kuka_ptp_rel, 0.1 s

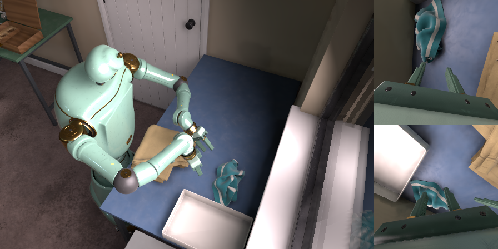R joints 103 27 -101 98 -129 86 3, 557 -93 149, 31 4 -95, -69 70 -19, 40. L joints 62 28 -70 111 48 -95 1, 563 63 111, 70 -15 -70, -68 13 -72, 50. Torso joints 297. Base. Camera 734 -777 1338, -20 60 -77, 95 32 0

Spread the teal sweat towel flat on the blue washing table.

R: PTP_REL {A1 -0.88, A2 -0.63, A3 0.84, A4 -3.11, A5 0.80, A6 -0.35, A7 0.52}
L: PTP_REL {A1 -0.41, A2 -0.17, A3 -0.80, A4 -1.67, A5 -3.29, A6 3.91, A7 -1.56}
